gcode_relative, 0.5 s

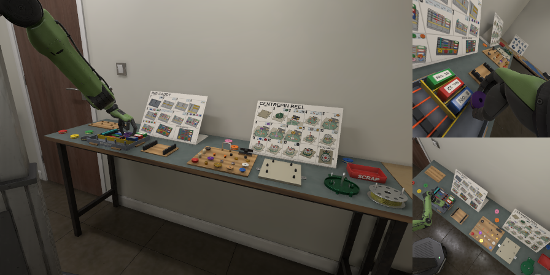R 353 -516 76, -3 -4 -100, -68 -73 5, 40, tips 15 19 124, 24 74 125, 6 75 125, -10 44 55. Base. Camera -823 -189 455, 76 -56 -32, -58 -81 3

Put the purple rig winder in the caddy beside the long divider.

G91 G1 X-1.0 Y-0.8 Z-0.4 A0.0 B0.0 C0.0 S25.2
M100 (base) 18.8 0.6 5.0
